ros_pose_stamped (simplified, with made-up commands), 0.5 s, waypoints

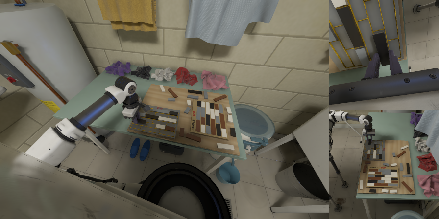R 533 279 832, 0 0 -100, -100 -9 0, 22. Base. Camera 244 24 1323, 62 20 -76, 31 -95 0
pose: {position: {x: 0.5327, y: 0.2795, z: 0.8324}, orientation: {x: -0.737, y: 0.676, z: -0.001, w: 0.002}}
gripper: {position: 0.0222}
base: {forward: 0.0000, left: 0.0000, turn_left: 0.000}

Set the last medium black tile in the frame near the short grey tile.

pose: {position: {x: 0.5329, y: 0.2796, z: 0.8171}, orientation: {x: -0.737, y: 0.676, z: -0.001, w: 0.002}}
gripper: {position: 0.0322}
base: {forward: -0.0001, left: -0.0001, turn_left: 0.000}
